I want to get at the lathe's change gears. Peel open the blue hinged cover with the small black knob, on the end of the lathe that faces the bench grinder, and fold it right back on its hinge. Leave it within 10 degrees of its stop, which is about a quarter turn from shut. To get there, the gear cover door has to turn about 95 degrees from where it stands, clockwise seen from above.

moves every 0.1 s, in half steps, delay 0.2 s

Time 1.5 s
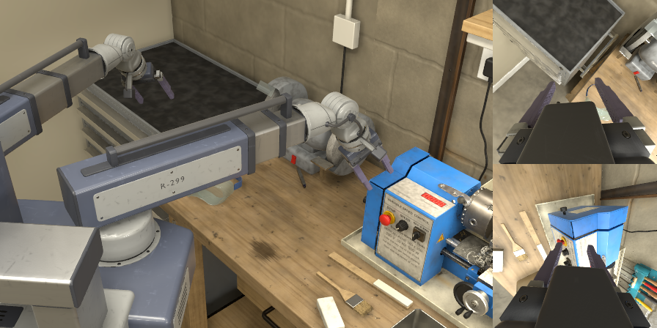C535 R571706527547585523578448534050e521652499 L432705624523584550597479490080e407652571

R481460591510476474500 L488456523527496488500
R480464579509478477500 L487454521527496488500
R485472557507486484500 L489464515521498491500
R492484528 L495480507
hold
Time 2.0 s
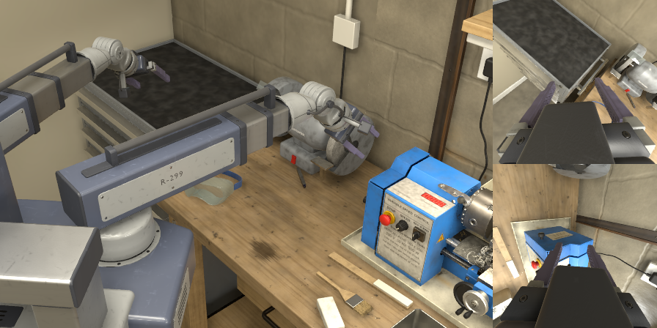C535 R568697551558571541556430544050e513652509 L430694631530567568595471487080e401652566

R497498500
hold
hold
hold
L497498500
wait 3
R497502500 L497502500
R497510500e499514496 L497512500e500514500
R497522500e500526497 L497524500e500526500
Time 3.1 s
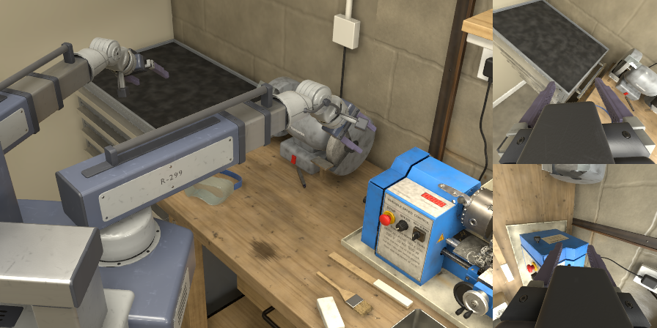C535 R567696553558569542554428544050e511652511 L429692631530564570595471486080e400652564

R499536498e502538499 L500538500e500538500
R499548498e503546500 L500548500e501546502
R499558498e507550502 L499560498e502550506
R498558501e505548503 L497558500e501548504
R498556501e504548502 L497556500e501548504
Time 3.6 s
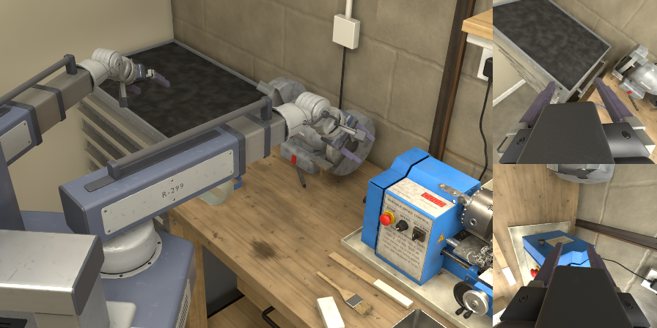C535 R567704553558569542554428544050e511659510 L429701631530565570595471486080e400659565

R497554500e503548500 L497554500e501548502
R499552498e502548499 L499552498e501548502
R499554498e502548499 L500554500e501548502
R497552500e502548499 L500552500e501548502
R497552500e502548499 L498552501e501548502
